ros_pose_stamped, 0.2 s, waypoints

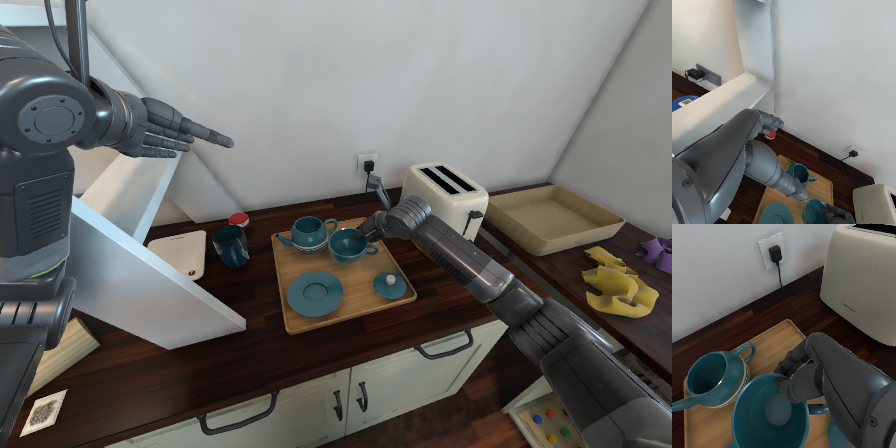R 621 -103 93, 22 66 -72, 81 -53 -24, 0, tips 15 37 124, 22 50 125, 4 51 125, -12 48 122, -27 71 109. L 494 173 421, 59 -60 -55, -67 -74 8, 96, tips 15 12 123, 21 -106 124, 4 -106 125, -13 -107 122, -28 -104 102. Base. Head -4 38. Camera 80 -6 561, 78 -6 -62, -7 -100 0
right_pose: {position: {x: 0.6210, y: -0.1035, z: 0.0934}, orientation: {x: -0.836, y: -0.403, z: -0.259, w: 0.268}}
right_gripper: {position: 0.0000}
right_thumb: {thumb_x: 0.0148, thumb_y: 0.0367, thumb_z: 0.1239}
right_index: {index_x: 0.0216, index_y: 0.0498, index_z: 0.1252}
right_middle: {middle_x: 0.0043, middle_y: 0.0514, middle_z: 0.1252}
right_ring: {ring_x: -0.0125, ring_y: 0.0481, ring_z: 0.1224}
right_little: {little_x: -0.0274, little_y: 0.0714, little_z: 0.1094}
left_pose: {position: {x: 0.4939, y: 0.1726, z: 0.4209}, orientation: {x: 0.827, y: -0.298, z: 0.430, w: 0.206}}
left_gripper: {position: 0.0960}
left_thumb: {thumb_x: 0.0150, thumb_y: 0.0120, thumb_z: 0.1231}
left_index: {index_x: 0.0211, index_y: -0.1056, index_z: 0.1242}
left_middle: {middle_x: 0.0040, middle_y: -0.1062, middle_z: 0.1253}
left_ring: {ring_x: -0.0126, ring_y: -0.1069, ring_z: 0.1215}
left_little: {little_x: -0.0282, little_y: -0.1044, little_z: 0.1022}
base: {forward: 0.0000, left: 0.0000, turn_left: 0.000}
head: {pan: -0.070, tilt: 0.664}

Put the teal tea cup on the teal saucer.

right_pose: {position: {x: 0.5992, y: -0.0683, z: 0.0928}, orientation: {x: -0.798, y: -0.474, z: -0.234, w: 0.289}}
right_gripper: {position: 0.0004}
right_thumb: {thumb_x: 0.0175, thumb_y: 0.0527, thumb_z: 0.1184}
right_index: {index_x: 0.0203, index_y: 0.0415, index_z: 0.1220}
right_middle: {middle_x: 0.0041, middle_y: 0.0472, middle_z: 0.1234}
right_ring: {ring_x: -0.0118, ring_y: 0.0446, ring_z: 0.1207}
right_little: {little_x: -0.0275, little_y: 0.0705, little_z: 0.1094}
left_pose: {position: {x: 0.4940, y: 0.1729, z: 0.4207}, orientation: {x: 0.827, y: -0.298, z: 0.430, w: 0.206}}
